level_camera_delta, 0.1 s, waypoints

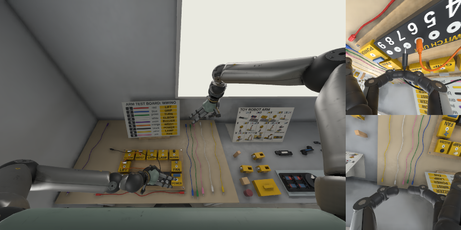R 214 557 462, 0 100 0, -97 0 -25, 16, tips 0 -18 129, 23 103 129, 0 16 130, -23 103 129. L -78 753 202, 38 83 41, -80 8 59, 0, tips 0 8 130, 23 -103 128, 0 -5 132, -23 -103 128. Base. Head 0 49. Camera 844, 0 75 66, 100 0 0

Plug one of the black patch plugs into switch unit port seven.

R500500500500501500501t500500500i500500500m500500500r500500500 L499505502500502504501t500484487i500500500m500526478r500500500 B500500500 E501500
